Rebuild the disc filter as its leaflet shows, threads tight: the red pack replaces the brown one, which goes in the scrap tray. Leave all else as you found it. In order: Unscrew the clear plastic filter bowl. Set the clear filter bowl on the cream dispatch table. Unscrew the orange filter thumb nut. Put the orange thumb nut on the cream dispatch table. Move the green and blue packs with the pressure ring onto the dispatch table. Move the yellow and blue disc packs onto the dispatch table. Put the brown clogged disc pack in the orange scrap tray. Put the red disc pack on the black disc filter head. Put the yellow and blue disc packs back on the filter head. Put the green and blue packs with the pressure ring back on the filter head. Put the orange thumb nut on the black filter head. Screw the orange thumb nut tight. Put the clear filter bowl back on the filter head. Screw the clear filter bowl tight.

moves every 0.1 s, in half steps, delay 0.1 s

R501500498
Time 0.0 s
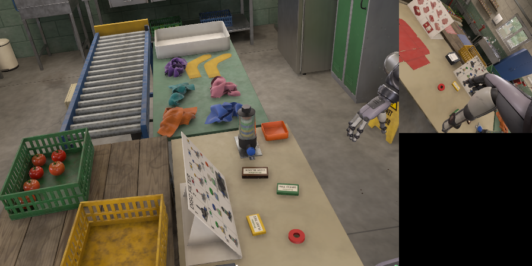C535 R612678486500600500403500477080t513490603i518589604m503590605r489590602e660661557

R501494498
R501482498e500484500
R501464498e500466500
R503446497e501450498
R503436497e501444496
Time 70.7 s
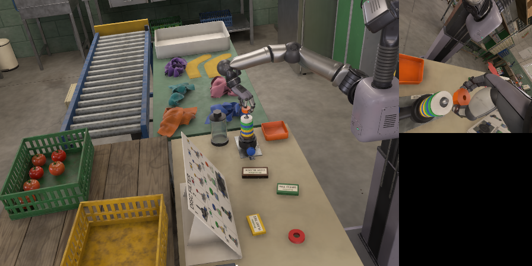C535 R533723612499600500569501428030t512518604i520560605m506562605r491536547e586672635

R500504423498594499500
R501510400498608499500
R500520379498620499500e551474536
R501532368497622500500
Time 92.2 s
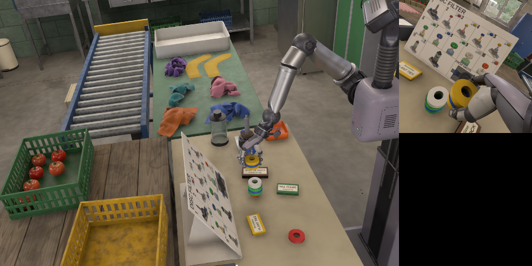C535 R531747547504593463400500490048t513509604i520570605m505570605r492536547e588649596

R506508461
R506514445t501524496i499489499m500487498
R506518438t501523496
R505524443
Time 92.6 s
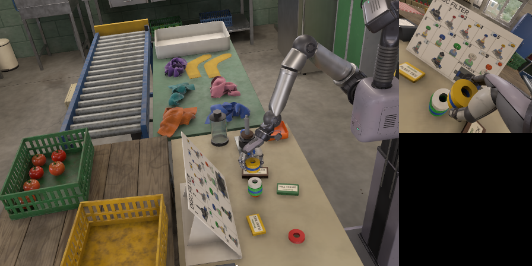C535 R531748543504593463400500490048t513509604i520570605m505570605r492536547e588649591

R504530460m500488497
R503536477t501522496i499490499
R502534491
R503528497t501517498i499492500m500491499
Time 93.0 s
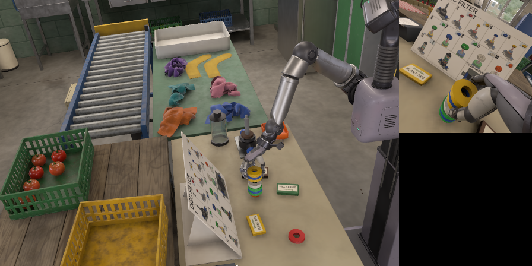C535 R532753535504593463400500490048t513509605i520570605m505570605r492536547e586653584

Rt500506500i500497500m500497500
R501506498t500499500i500501500m500501500
Rt500498500i500502500m500502500
Rt500498500i500503500m500503500
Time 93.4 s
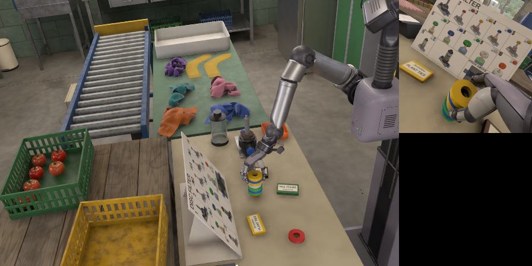C535 R532756535504593463400500490051t513507605i520570605m505571606r492536547e584656584

Rt500497500i500504500m500504500
Rt500489500i500511500m500511500r500499504
Rt500491500i500508500m500508500
Rr500499504
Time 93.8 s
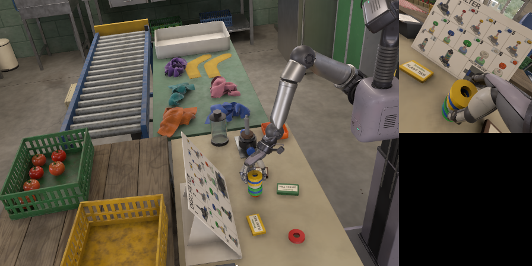C535 R532756534503593463400500490062t513502605i520577606m505577606r492536548e584656584

Rr500499504
Rr500499504
Rr500499504
hold
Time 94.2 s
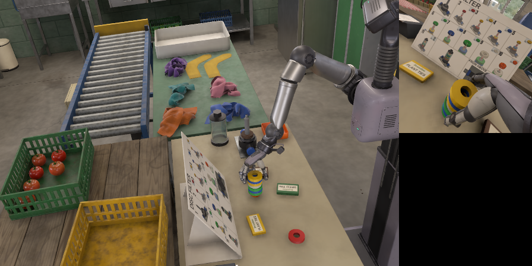C535 R532756535504593463400500490072t513497605i520581605m505582606r492534553e584656584

hold
R501490498
R503476500
R503452500
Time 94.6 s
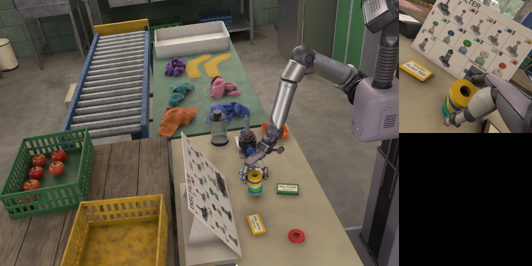C535 R532756535504593463400500490072t513496605i520581605m505582606r492534556e585655584

R502430504502500501500
R502422520
R503424541
R504436575
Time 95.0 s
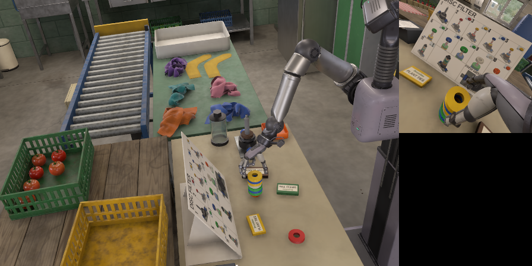C535 R532747535503593463400500490072t513496605i520581605m505582606r492534556e589649584

R505446602502500501500
R505454625
R506456636502500501500
R508456640502500501500
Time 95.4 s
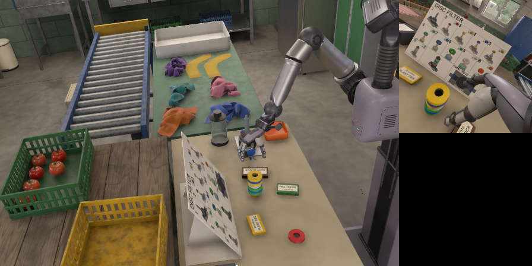C535 R532738550502593464400499490072t513496605i520581605m505582606r492534556e595642598

R509456641
R509456641503500503500
R507458642
R506462639
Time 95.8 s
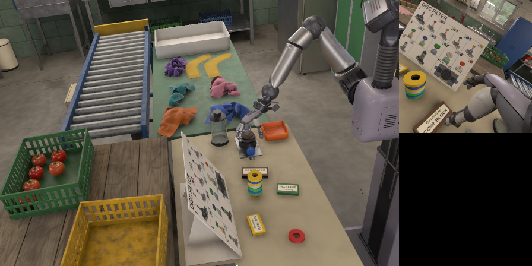C535 R532731573501593464400498491072t513496605i520581605m505582606r492534556e603640618

R506470639503500500500
R506478636
R506488633
R505504617
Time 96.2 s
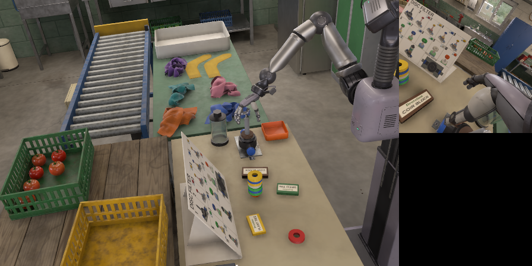C535 R533725596501594465400497491072t513496605i520581605m505582606r492534556e613642634

R505520599502500501500
R503546569
R502568542
R501588521
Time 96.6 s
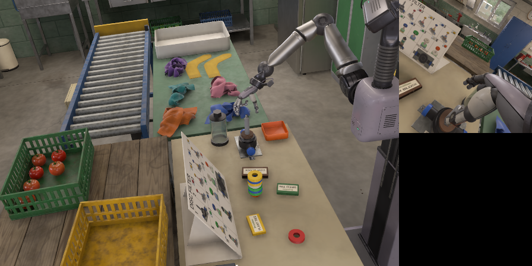C535 R533728613500594465401497491072t513496605i520581605m505582606r492534556e618649645

R499598507
R500602500
R501600498
R501588498
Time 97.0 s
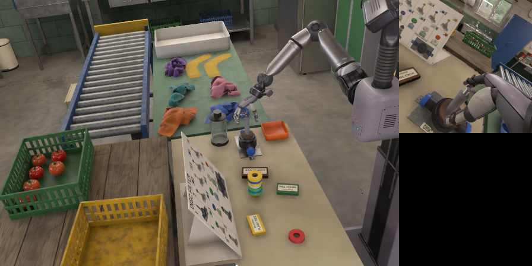C535 R533743616500594466401497490072t513496605i520581605m505582606r492534556e613658649

R503572500t499504500i499496500m500497500
R501550498t499512500i499488500m500489500
R501532498m500489500
R501518498t500510500i500491500m500489500
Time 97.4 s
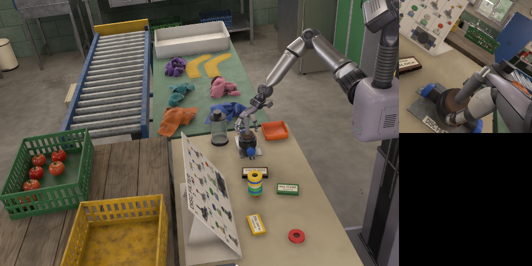C535 R533755616500594466401497491063t512501605i520576606m505578606r492534556e609666652

Rt501507500i500497500m500497499r500500499
Rt501519498i499492499m500492498r500500498
Rt502532493i499485498m500487496r500500497
Rt502533493i499484498m500485497
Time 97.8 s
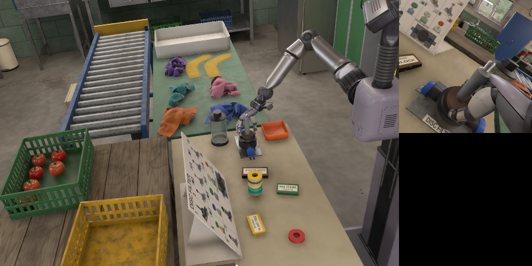C535 R533757616500594466401496491050t513508605i520570605m505571605r492534555e608668653

Rt502533491i499481497m500482496r500500498
Rt501531493i498482498m499484497r500500498
Rt500527494i498484498m499486497r500500498
Rt500523496i498487499m500488498r500500498
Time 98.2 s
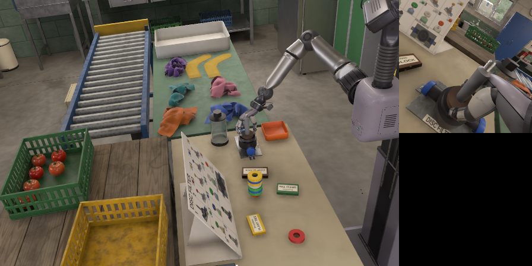C535 R533757616500594466401496491048t513509605i520570605m505570605r492534551e608668653

R501502498t500519497i499489499m500490499r500500498
R501500498t500515498i499491499m500492499r500500498
R501494498t500514498i499492499r500501498
R501484498m500493499
R501462498t500516498i499491499m500492499r500501499
R501438498t500518498i499490499m500491499r500501499
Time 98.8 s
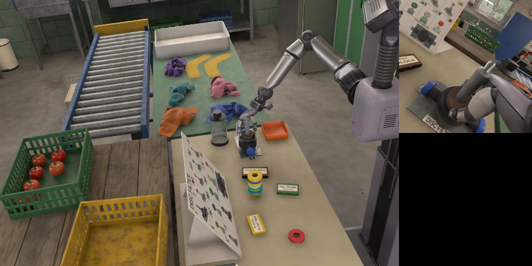C535 R533757616500594466401497491049t513508604i520570605m505570605r492535548e608667653

R501420498t500520497i499489499m500490498
R501410498r500501499
R501406498
R501402498
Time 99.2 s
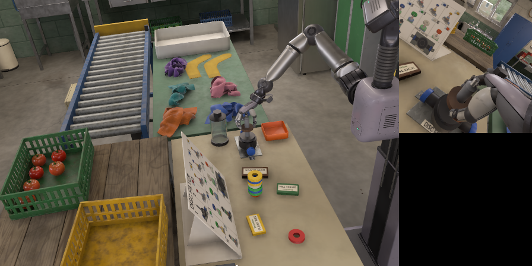C535 R533746616500594466401496491049t512508604i520569605m505570605r492536547e612660650

R501402498t502519498
R503404500
R510418503501494498500e533454472
R518434507501488498500e519446454
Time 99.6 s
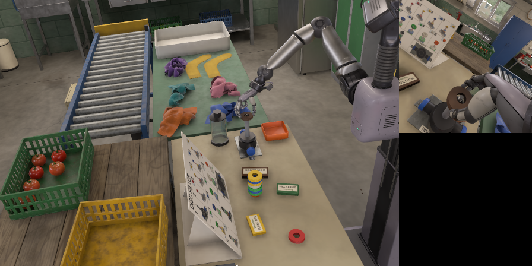C535 R533731616500594466401497491049t512508604i520569605m505570605r492536547e618651647

R530454514501480498500e509440438
R545472524501472498500e503444436
R560486533500464500500e500456443
R573494541500460503500e501468454
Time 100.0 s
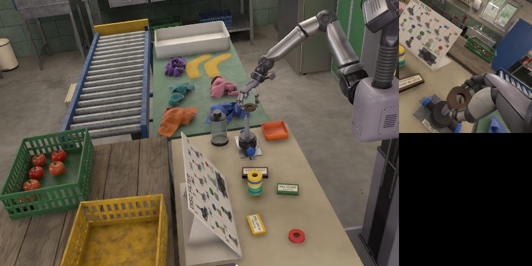C535 R537723618504594467401498484049t512508604i520569605m505570605r492536547e621642638

R574506542500458503500e498480470
R568520537502460501500e490494487
R562544532503460500500e474510500
R560570533501456498500e455524508
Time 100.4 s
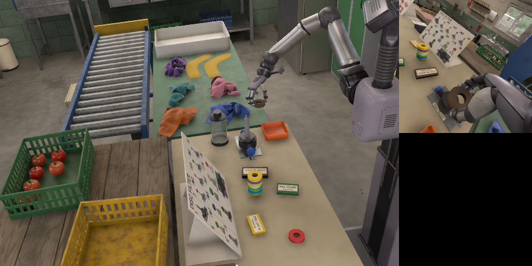C535 R549723625511594469408498460049t512508604i520569605m505570605r492536547e621638633

R562590535501454498500e438536509
R564600536501452498500e437546518
R560594531503454500500e449550528
R554582526503460500500
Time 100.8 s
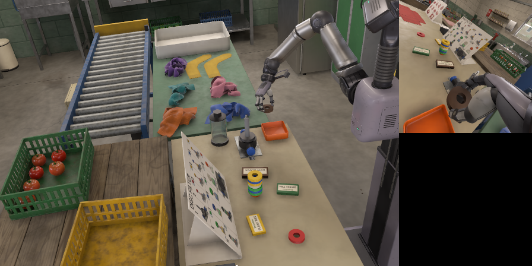C535 R559736631519594473421499439049t512508604i520569605m505570605r492536547e613643634

R543562520503468500500
R531544515501478498500
R519526508
hold
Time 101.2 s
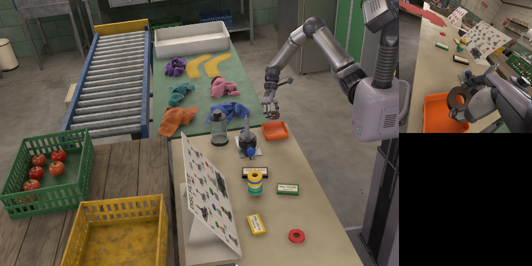C535 R567748636524595478434500425049t512508604i520569605m505570605r492536547e608650639

hold
hold
hold
R501508498t503520497i498490499m500491499
R503520500
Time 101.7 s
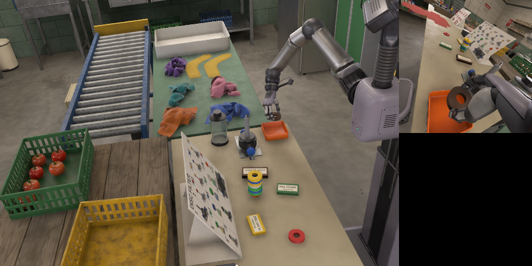C535 R568749636525595479436500423049t512508604i520569605m505570605r492536547e608651640

R507542501
R510560503502502501500
R509574502
R507576501t500519498
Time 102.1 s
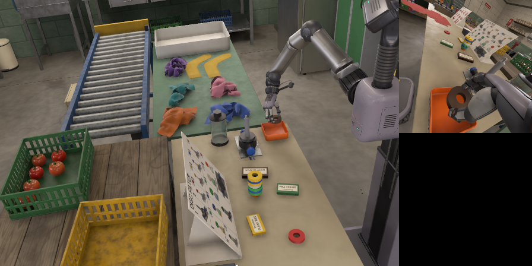C535 R569755637525595479436500423049t514508604i520569605m505570605r492536547e607654643

R506570499e481554526
R503562500
R501548498
R501534498t500515499i499492500m500494499
